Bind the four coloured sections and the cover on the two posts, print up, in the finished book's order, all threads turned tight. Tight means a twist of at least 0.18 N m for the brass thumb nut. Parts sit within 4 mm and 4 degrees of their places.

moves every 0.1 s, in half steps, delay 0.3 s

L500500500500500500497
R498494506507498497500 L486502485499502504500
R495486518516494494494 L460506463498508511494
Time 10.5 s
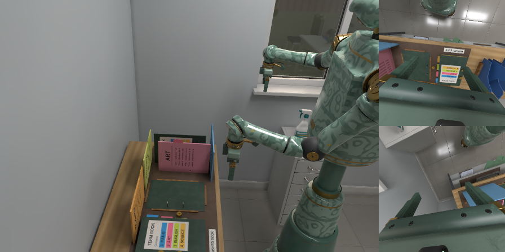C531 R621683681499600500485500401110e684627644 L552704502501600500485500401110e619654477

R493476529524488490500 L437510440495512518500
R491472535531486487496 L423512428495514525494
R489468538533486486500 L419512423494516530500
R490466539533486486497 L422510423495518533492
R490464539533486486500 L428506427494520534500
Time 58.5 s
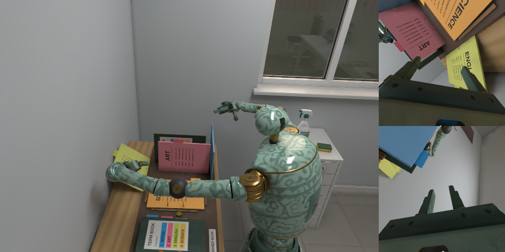C531 R550716661437479426570442457035e649724670 L442750553532554578426566485101e496726497

L473548504524470492500
L477546506523470494500
L486542507525470495500
L494536508525472495500
L503530507523476494500
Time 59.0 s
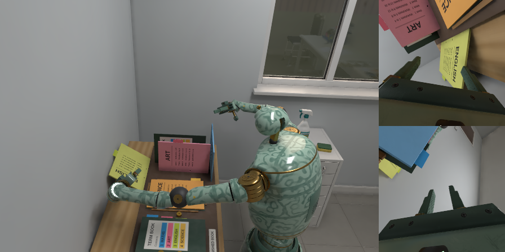C531 R550716662437479426570442457035e649724670 L433764554513535593438576480101e498738493

L506522506519480493500
L508516506515484496500
L509508504511488498500
hold
L503500499503498499500
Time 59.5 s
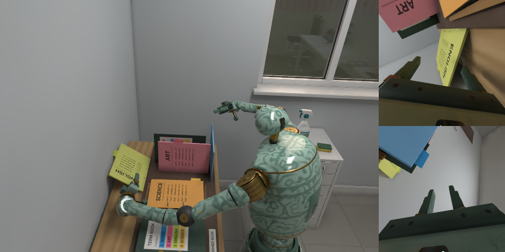C531 R550716661437479426570442457035e649724670 L432773556492517598446582482101e506757485

hold
hold
hold
L499500519
L497502537
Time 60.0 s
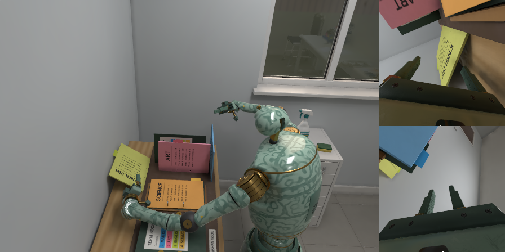C531 R550716661437479426570442457035e649724670 L433774556487512598448584483101e510762483

L495504547
L493504546
L493504546
L493504546
L494504542
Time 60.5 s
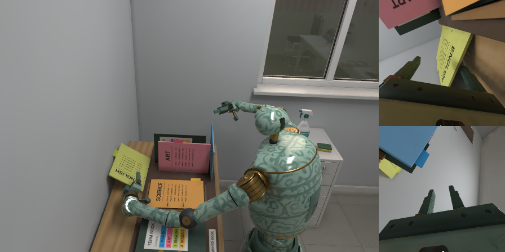C531 R550717662437479426570442457035e649724670 L432775562487511599448584483101e508761488

L495502535500500500475
L501498520
L504492505500500500470
L507488497
L508486498500500500475
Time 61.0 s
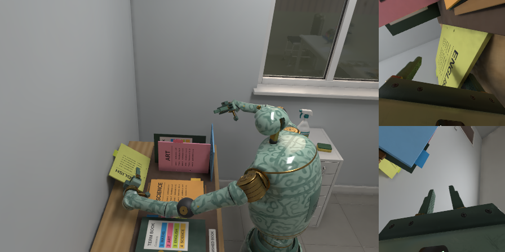C531 R550717662437479426570442457035e649724670 L430776573487511599448584484080e505756500

L508488498
L508488498500498500474
L507488497
L507496497
hold
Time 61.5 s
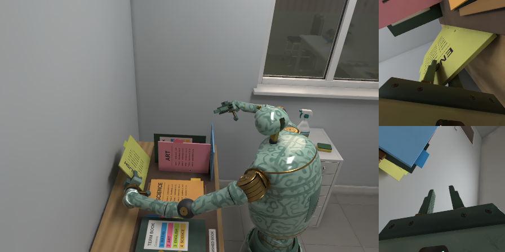C531 R550717662437479426570442457035e649724670 L431775574488511599447584484027e506758498

hold
L501494498
hold
hold
hold
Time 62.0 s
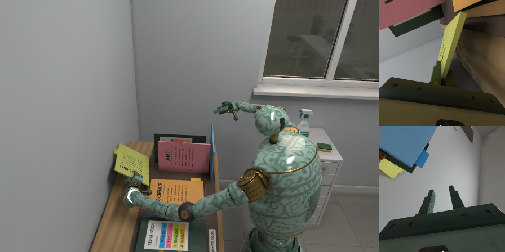C531 R550716662437479426570442457035e649724670 L432773574487512598448584483007e507760495

hold
L503494499504502501500
L501494498
L501494498504500501500
hold
hold
